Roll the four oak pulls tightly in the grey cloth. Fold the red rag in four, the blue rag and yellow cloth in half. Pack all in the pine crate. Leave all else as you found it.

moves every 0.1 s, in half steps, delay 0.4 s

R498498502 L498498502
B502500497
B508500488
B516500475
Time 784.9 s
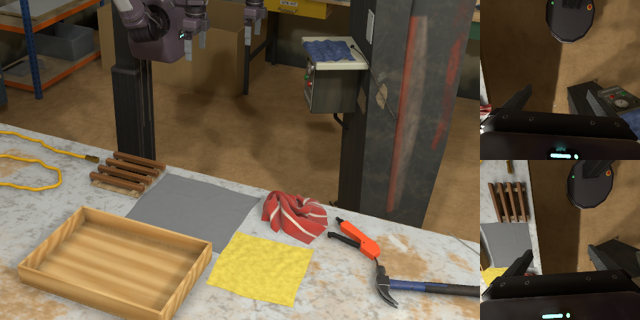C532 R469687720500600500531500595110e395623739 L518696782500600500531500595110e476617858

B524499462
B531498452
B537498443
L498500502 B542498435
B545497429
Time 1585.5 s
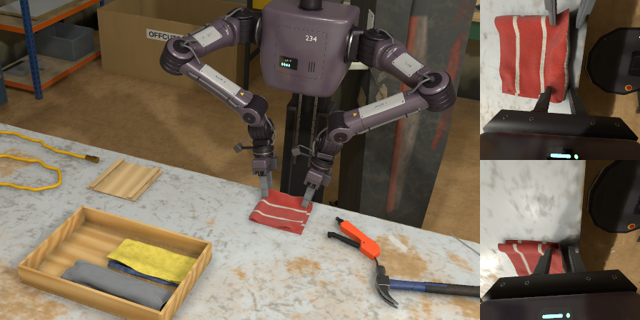C532 R532775644514595474535520592034e458672678 L561775632475596488534521592034e642670625

R500500502500500500496 L498498502500500500496
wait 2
L500500502
L500500502500500500497
hold
L500498502
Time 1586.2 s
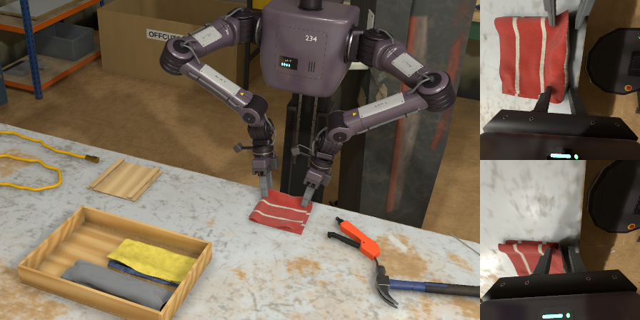C532 R532775644514595474535520592030e458672678 L561775633475596488535521592033e642670625

R500498502498500500497
L500498502498500500496
R498500502500500500496
R498500502 L500500502500500500497
R500498502500500500496
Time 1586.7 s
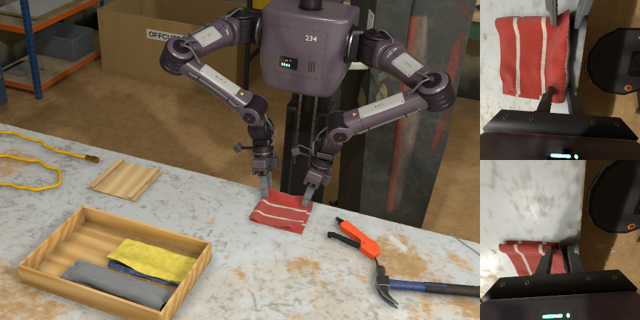C532 R532775644514595473535521591030e458672678 L561775633475596488535520592027e642670625

R500498502
hold
R498498502500500500496 L500498502500500498496
hold
R500500502500500500496 L498500502500500500497
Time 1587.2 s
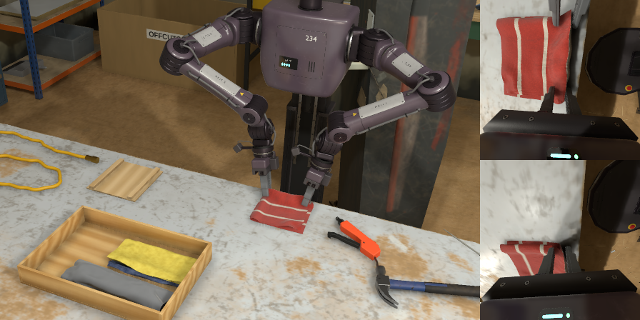C532 R532775644514595473535521591022e458672678 L561775633475596488534521592020e642670625

hold
hold
hold
R500498502500500500497 L500498502500500500496
R500498502500500500506
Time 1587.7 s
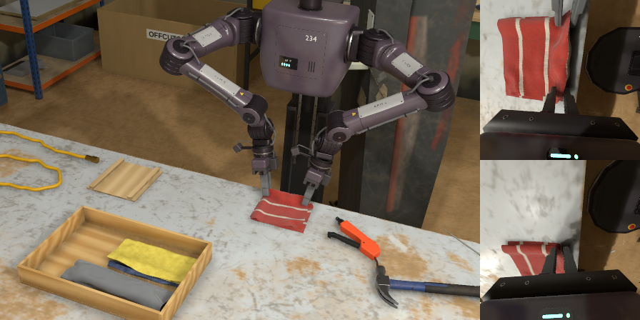C532 R532775644514595473535521592014e458672678 L561775633475596488535521591014e641670625

R498498502500500500506 L500500502500500500497
R498498502500500500506
R500500502500500500506 L500500502500500500497
R500500502
R500500502498500500506
hold
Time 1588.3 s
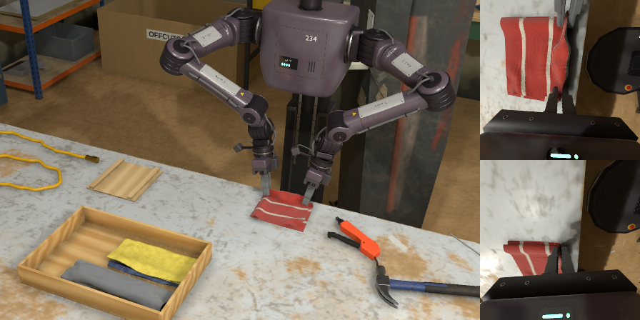C532 R531775644514595474535520592006e458672678 L561775633475596488535521591008e642670625

R498498502500500500500
hold
hold
R500500502
hold
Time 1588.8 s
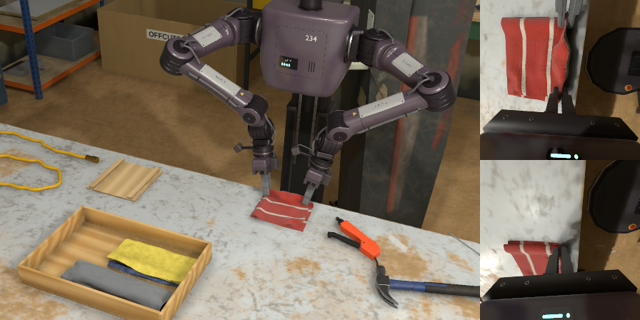C532 R532775644514595473535521591005e458672678 L561775633475596488535521591006e642670625

hold
R498480500 L498484498
R496462496 L495464494
R490450487502500500500 L491450489500500500506
R488444481e491462507 L488444483502500498500e490466497
R484440480502500498500e489458509 L483440478504500498500e487462495
R484440480504500498500 L483440478e488466497
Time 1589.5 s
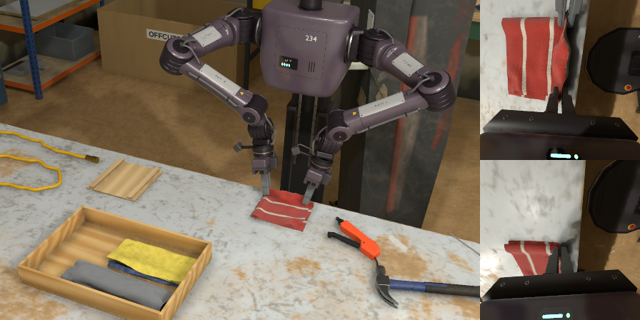C532 R531774644514595473535521592005e458672678 L561774633475596488535521592006e642669625

R483440478 L483442478504500498500
R483442478504502500500 L484442480
R483442478 L484440480502502500500
R482444480504500500500 L482442480504502500500
R465450480 L465452478504500498500
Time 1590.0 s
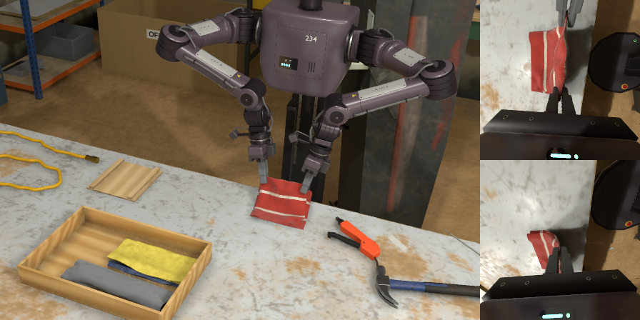C532 R528759638515596475535518592005e455662681 L558759627476596490535519592006e641661625

R449460480504500498500 L449462478504500498500
R441466479504500498500 L441464479504500498500
R441466479504500498500e485480526 L439464481504500498500
R443464480504502500500 L443464480
R443464480504502500500 L445464480504500500500
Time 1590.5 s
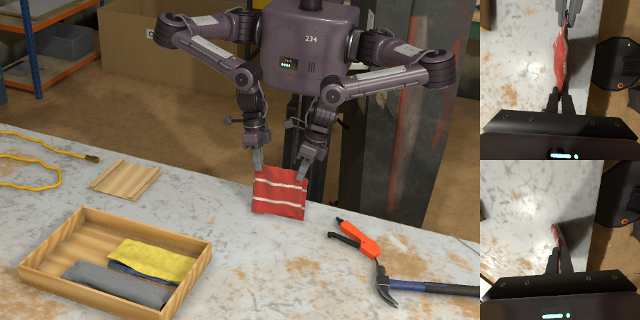C532 R521743631515596479535515592005e450653687 L550743620477597494536515592006e635652624

R443464480504500500500 L445466480504500500500
R443466480504500500500 L443466478504500500500
R443466480504500498500 L443464478504500500500e436478503
R448468482504500498500 L448466482e438480505
R469478490 L469480490502500500500
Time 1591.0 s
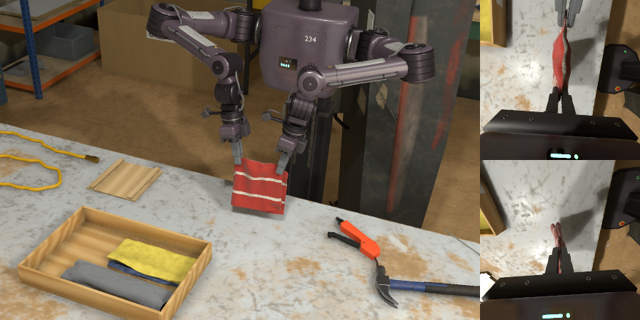C532 R506734626517597482536511593005e447649693 L536734614479598497536511593006e622649622

L492492497500500500500
R504498502
L506498501
hold
hold
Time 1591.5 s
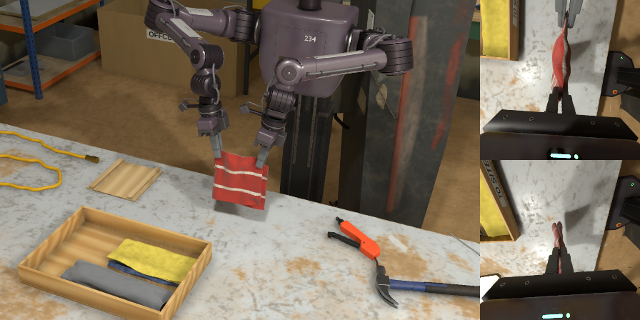C532 R492726621519597485536507593005e446646696 L521726609480598501536507593006e608644622

L502500502
R502500502 L504500502
hold
L504500502
hold
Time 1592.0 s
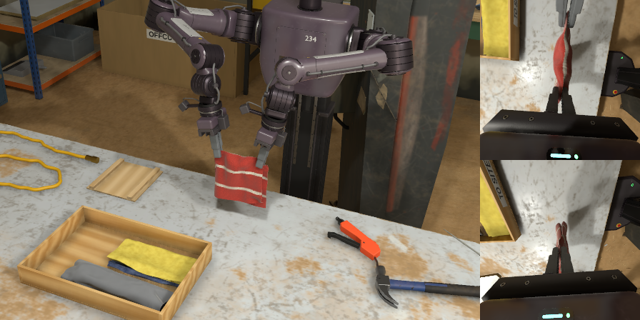C532 R492726620519597485536507593005e446646696 L522726609479598500536508593006e608644622

hold
hold
hold
hold
hold
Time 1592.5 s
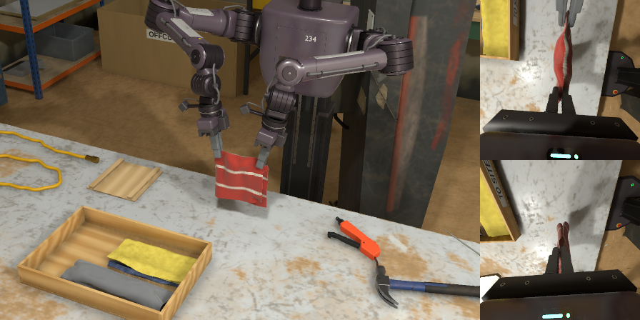C532 R492726620519597485536507593005e446646696 L522727609479598500536508593006e608644622

hold
hold
hold
hold
hold
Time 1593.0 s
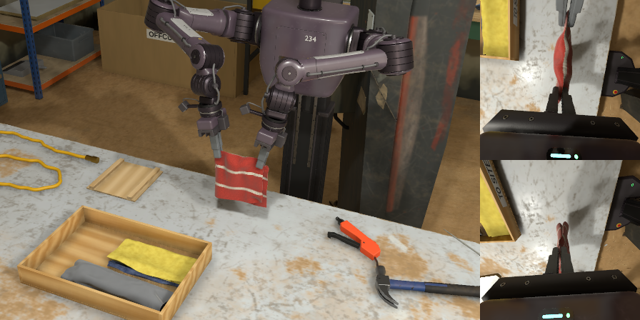C532 R492727620519597485536507593005e446646696 L522727609479598500536508593006e609644622

hold
hold
hold
hold
hold
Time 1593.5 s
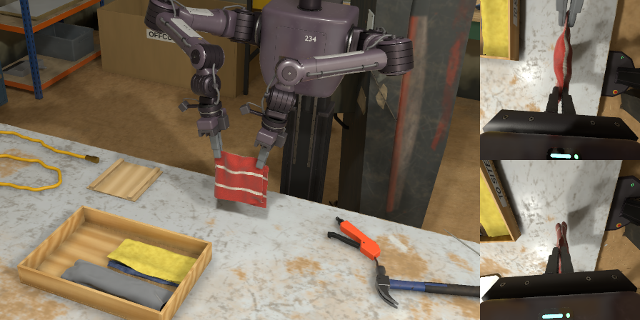C532 R492727620519597485536507593005e446646696 L522727609479598500536508593006e609644622

hold
hold
hold
hold
hold
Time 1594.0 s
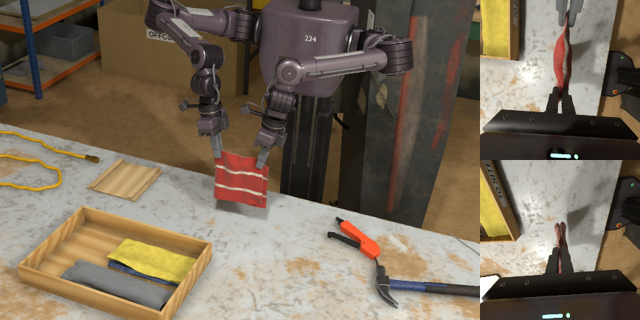C532 R492727620519597485536507593005e446646696 L522727609479598500536508593006e608644622

hold
hold
hold
hold
B504496500
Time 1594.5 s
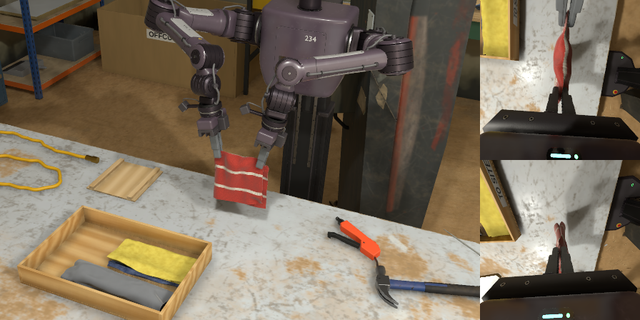C532 R492727620519597485536507593005e446646696 L522727609479598500536508593006e608644622

B510489500
B516482499
L494502499502500498500 B522475498
B528468498
R496500502 B533463499
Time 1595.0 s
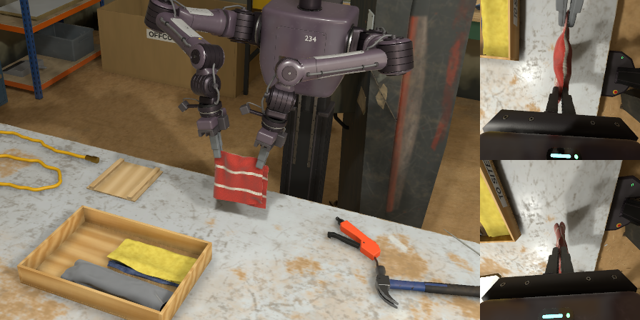C532 R492726620519597485536507593005e445646696 L522726609479598500536508593006e608644622

B537459498
B540455498
B543452498
B544451498
B545450497
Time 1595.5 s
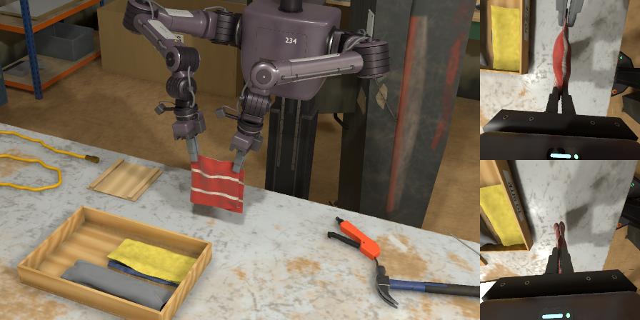C532 R470727612519597485537507593005e421646687 L500727601480598501537507593006e582644613

B545450497
L502498504 B544451497
B541453498
B538456498
B535461498
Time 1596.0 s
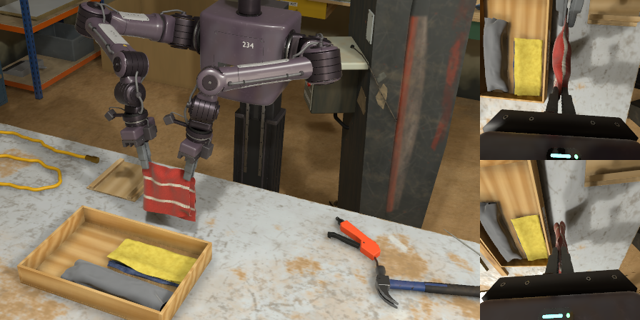C532 R439727602519597485537507593005e393646678 L468727590480598501537507592006e554644602

B531466498
B526471499
B520477499
B514485499
B507492499
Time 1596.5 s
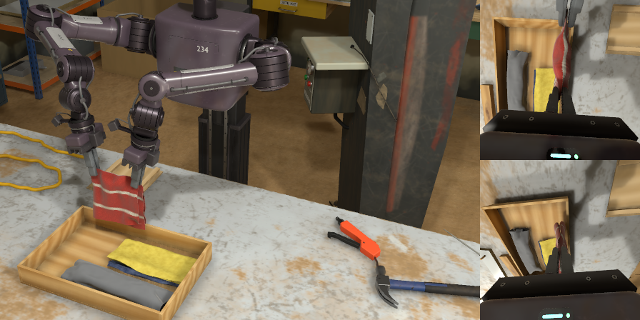C532 R406727592519597485538507592005e361646668 L435727579480598501538507592006e522644591

hold
hold
hold
hold
hold
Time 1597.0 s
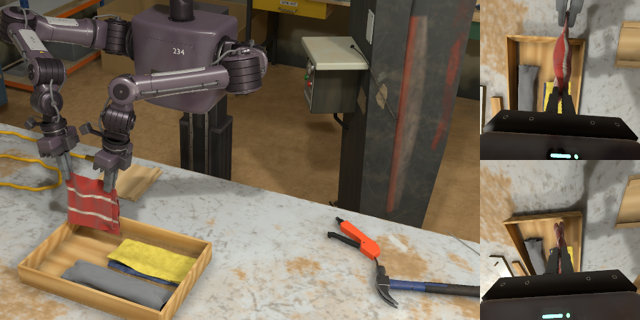C532 R391727587519597485539507592005e347646664 L420727575480598501539507592006e508644586

hold
hold
hold
hold
hold
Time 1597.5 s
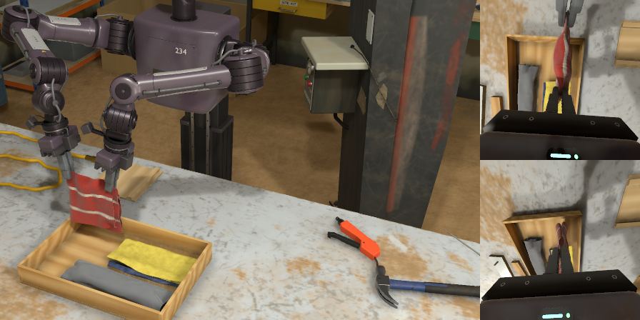C532 R392727587518597485539507592005e347646664 L421727575480598501539507592006e507644586

hold
hold
hold
hold
hold
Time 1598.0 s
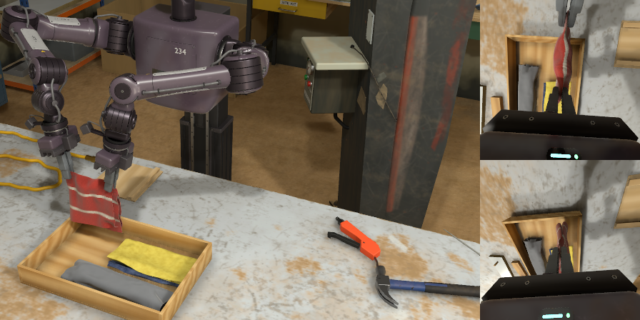C532 R392727587518597485539507592005e347646664 L421726575480598501539507592006e508644586

hold
hold
hold
hold
hold
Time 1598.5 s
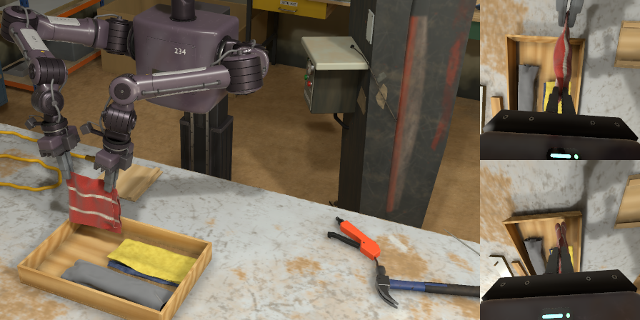C532 R392727587518597485539507592005e347646664 L421727575480598501539507592006e507644586

hold
hold
hold
hold
hold
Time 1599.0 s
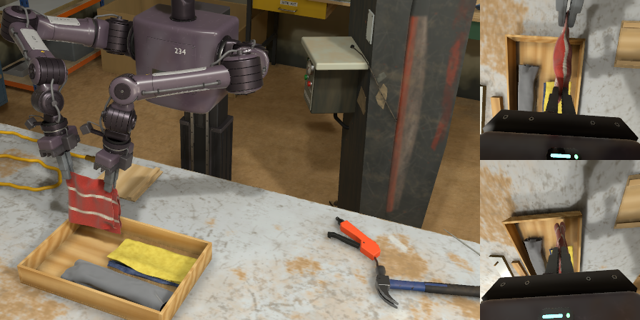C532 R392727587518597485539507592005e347646664 L421727575480598501539507592006e507644586

hold
hold
hold
hold
hold
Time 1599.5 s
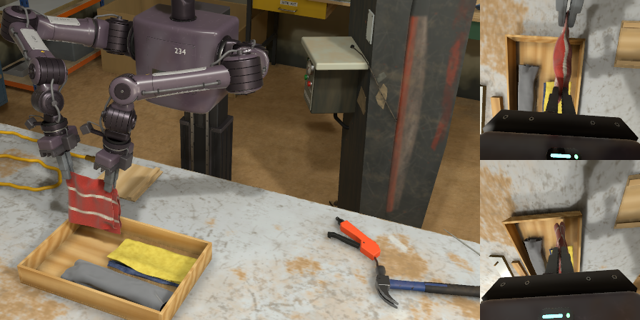C532 R392727587518597485539507592005e347646664 L421727575480598501539507592006e507644586

hold
R496502480498500500500 L498502480498500500500
R489504459496498502500 L491504461496498502500
R488506449496498502500 L489506453496498502500
R488506449496498502500 L490508451494498501500
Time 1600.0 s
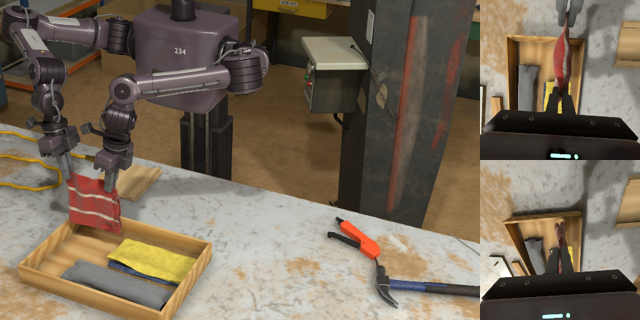C532 R392727587518597485539507592005e347646664 L421727575480598501539507592006e508644586

R488506451494498503500 L491506453494498503500
R489506455494498503500 L489506457494498503500
R490518463 L490518463494498503500
R488532469496500502500 L490532467
R488538469494500503500 L490538469496500502500
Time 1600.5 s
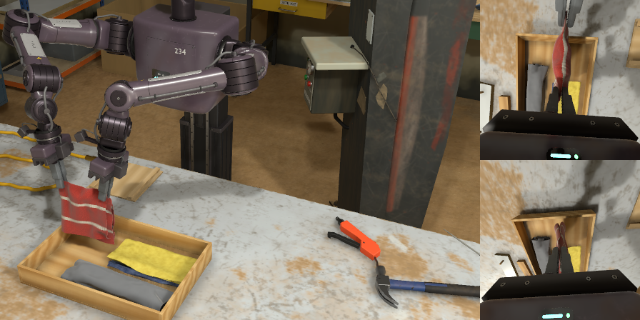C532 R389728576517597483537510592005e351647658 L418728565479598498537510592006e504645586

R489540473494500503500 L491538475494500503500
R500544496492500503500e499522494 L500544496492500503500
R508546519490500503500e487518510 L508548519490500503500
R512538531490502503500 L514540531492500503500
R514528531492502503500 L514528531492500503500
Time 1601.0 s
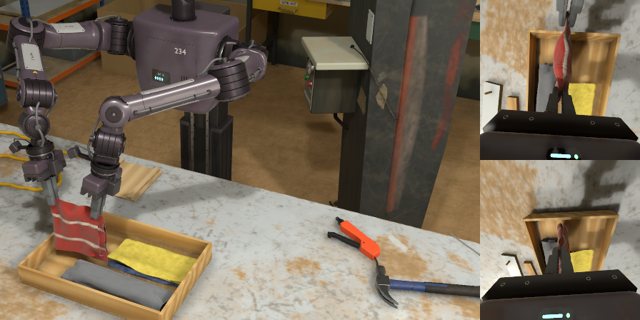C532 R385736565516596479536515592005e356652650 L415736553477597494536515592006e498651585

R511526529494500501500 L513526529494500503500
R511528529494500503500 L513528529494500503500
R514530535494500503500 L514530533494500503500
R517532540 L517534540
R517534542496500500500 L519534544496500500500
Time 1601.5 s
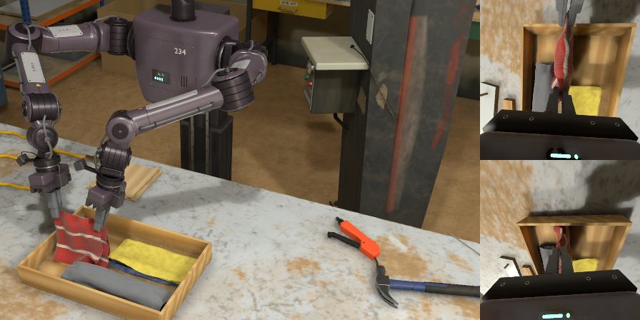C532 R387747569513595472536522591005e350656655 L416747558474596486536522591006e504655584

R517534542496500502500 L519534540
R517532540500500500500 L517534538
R517534538504500498500 L517534538504500500500
R514534537506500497500 L516532536506500497500
R514530535506500497500e502512496 L516530534506500497500
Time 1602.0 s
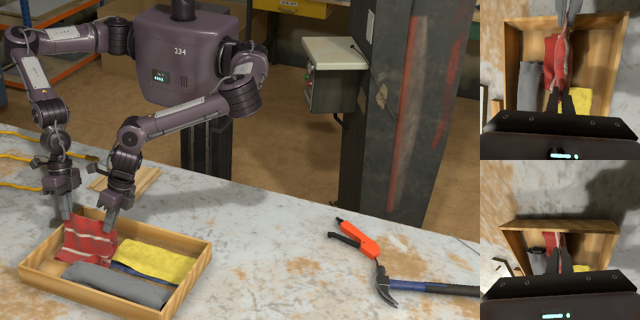C532 R391756579511594468535527590005e346661661 L420756568473595482535527590006e508660583

R508516521504500500500e502502498 L510518521
L505504509502500500500
hold
L502498500
hold
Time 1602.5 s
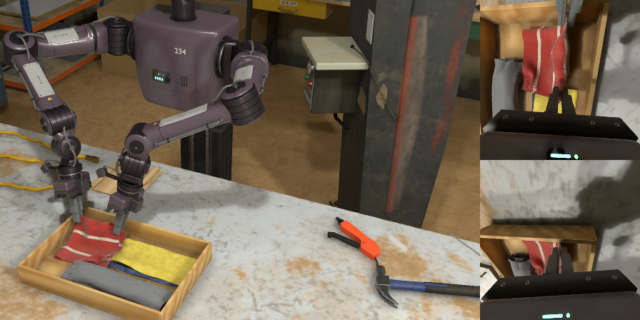C532 R394765589513595471536523591005e345664662 L424765577474596486535523591006e508664582

hold
hold
hold
hold
R503504510506500497500 L505504509504500498500
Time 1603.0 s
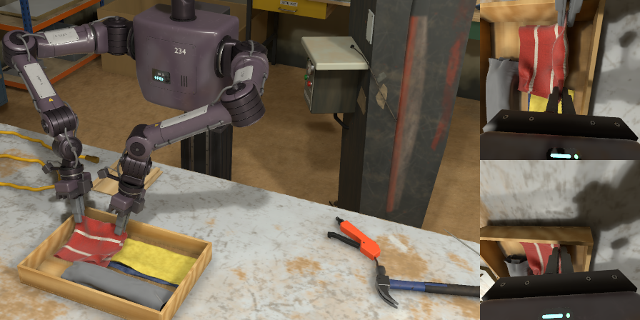C532 R394765589513595471536522591005e345664662 L424765577474596487536522591006e508664582

R506508517509500495500 L508510515509500495500
R508512519511500495500 L508512517513500494500
R506512519514500496500 L508512517514500496500
R506510515514500496500 L508512517513500494500
R508510515513500494500 L508512515511500495500
R508512513511500495500 L508512515511500495500
R506510513512500497500 L508510513511500495500
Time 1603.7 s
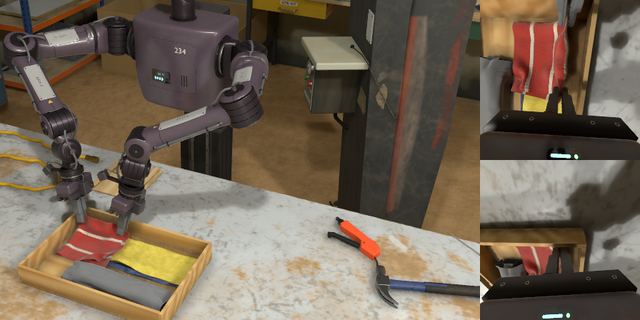C532 R396768592516596479536514592005e346665661 L425767580477597494536514592006e508665582

R503504510 L505504507508500497500
hold
R502498502500500500500 L502500504
hold
hold
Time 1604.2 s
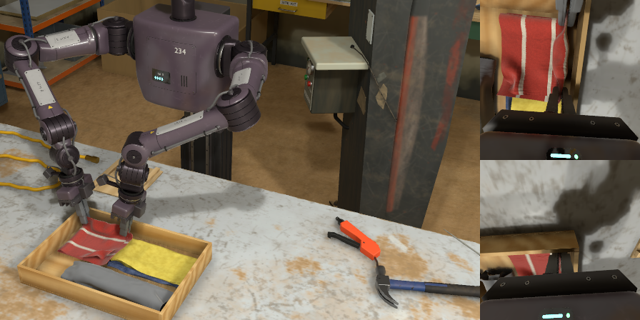C532 R397771595520597490536502593005e348667658 L427771584482598505536502593006e506667583

hold
R497484488494500503500 L497484488494500503500
R491468477489500505500 L491468475489500505500
R489462473485500506500 L491462471485500506500
R489462473485500506500 L491462471485500506500
R486458467488500503500e504480498 L488458467488500503500
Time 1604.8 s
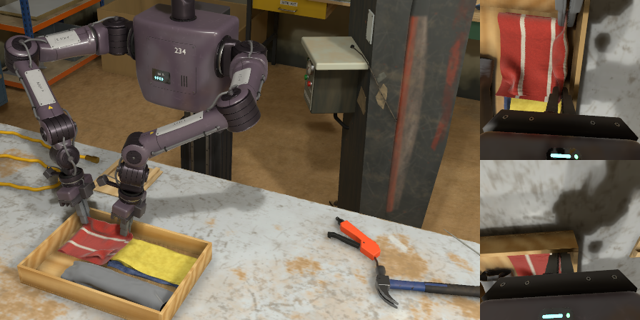C532 R397771595520597490536502593005e348667658 L427771584482598505536502593006e506668583

R486456463492500503500e507476491 L486456463492500503500e492472503
R485454461494500503500e507478491 L485454461492500503500
R485452461494500503500 L487452461492500503500
R486454465 L488454465
R486452465 L488454465500500500500
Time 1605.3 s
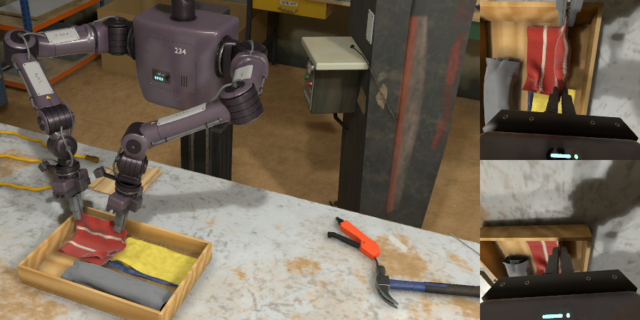C532 R393760586516596478536515592005e347661660 L423760575477597493536515592006e507661583

R488454465502500500500 L488454465502500498500
R486454467 L486454465
R489456471502500500500 L489456471504500500500
R489458477504502500500 L491458477504500500500
R492460479504502500500 L491458477504500498500
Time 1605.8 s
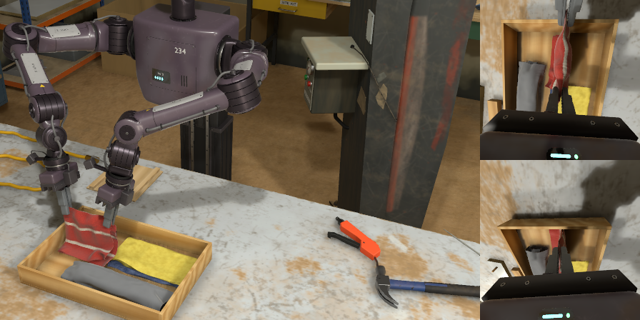C532 R390749577515596475536519592005e349657658 L419749565475596490536519591006e506655583

R492462479504500498500 L492462479
R494476487 L495476489502500500500
hold
hold
R502498504
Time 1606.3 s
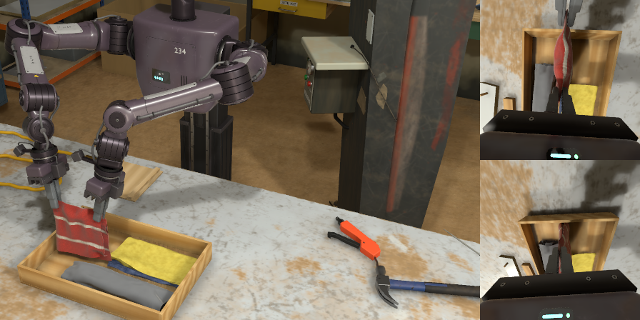C532 R386736568515596478536515592005e354651653 L415736556477597493536515592006e500649585

hold
hold
hold
hold
hold
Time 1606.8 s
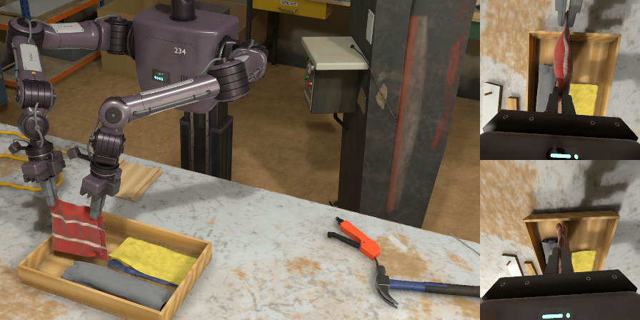C532 R385735567516596479536514592005e354651652 L415735555477597494536514592006e499649586

hold
hold
R502498502
hold
hold
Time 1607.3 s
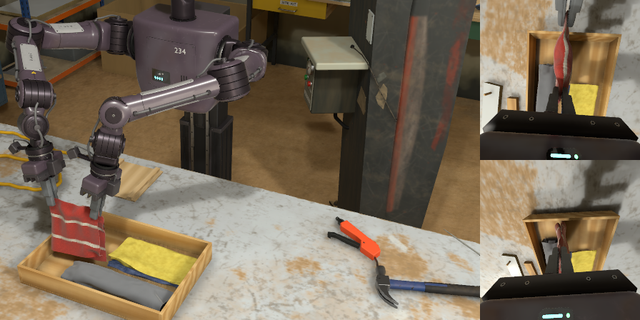C532 R385735567516596479536514592005e354651652 L415735555477597494536514592006e499649586

hold
hold
hold
hold
hold
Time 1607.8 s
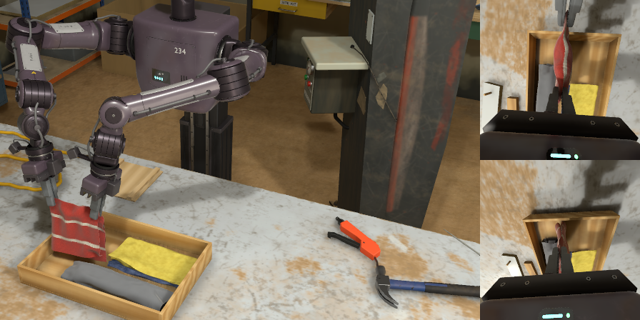C532 R385735567516596479536514592005e354651652 L415735555477597494536514592006e499649586

hold
hold
hold
hold
hold
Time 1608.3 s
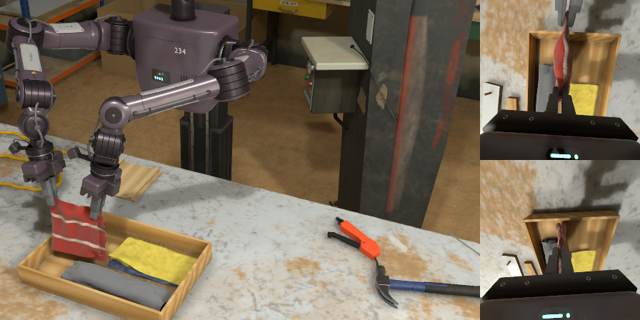C532 R385735567516596479536514592005e354651652 L415735555477597494536514592006e499649586

hold
hold
hold
hold
hold
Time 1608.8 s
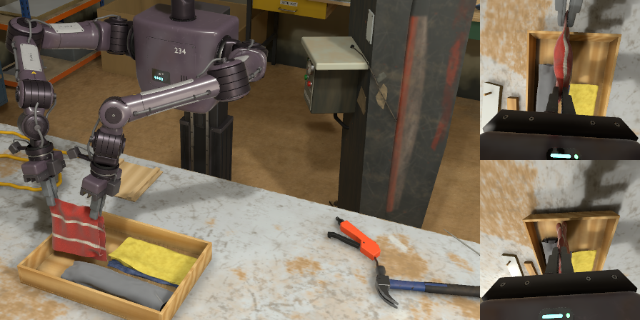C532 R385735567516596479536514592005e354651652 L415735555477597494536514592006e499649586

hold
hold
hold
hold
hold
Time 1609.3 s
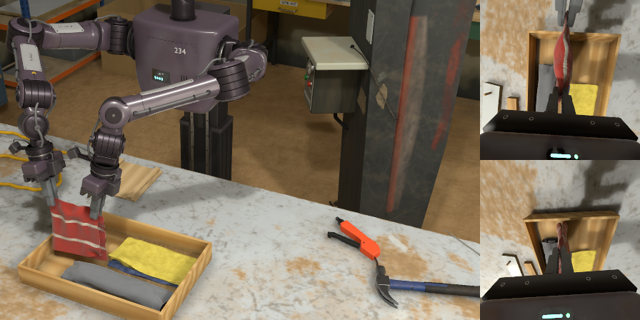C532 R385735567516596479536514592005e354651652 L415735555477597494536514592006e499649586

R502516500 L502518500
R502534500e509514487 L504534498
R505536507498500502500e502512496 L507536505496500500500
R508528515494500503500 L508528515494500503500
R509524523492500503500 L511524523494500503500
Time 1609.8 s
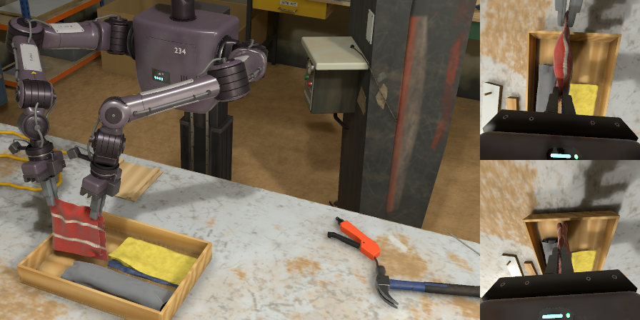C532 R385735567516596479536514592005e354651652 L415735555477597494536514592006e499650585

R509524525494500503500 L511522525492500503500
R511526529494500503500 L511526529492500503500
R514532533494500503500 L514532531494500503500
R514534535492500503500 L516536534494500503500
R514534535 L516534536494500503500
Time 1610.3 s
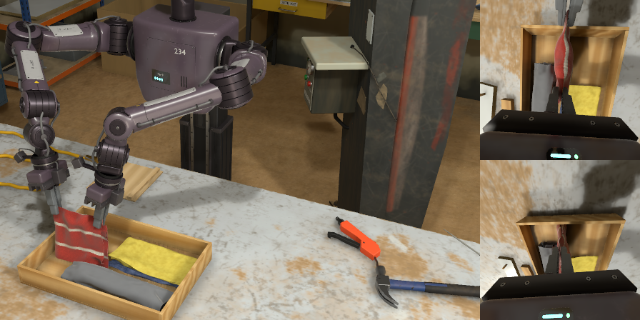C532 R387744570514596475536518592005e351655655 L416744558476597491536518591006e502654584

R514534537496500500500 L516534536
R517536538 L516536536
R514536537 L516536536
R514532535e496508504 L516534534
R509518523e498504502 L510520521
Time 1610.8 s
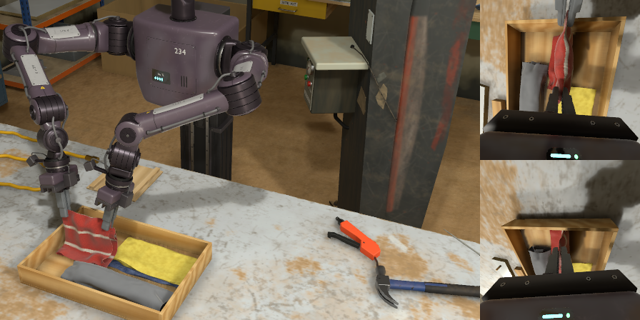C532 R390753578513595470535524591005e347660660 L420753567473595485536524590006e507658583

L505506509
R502500502
hold
L502498500
hold
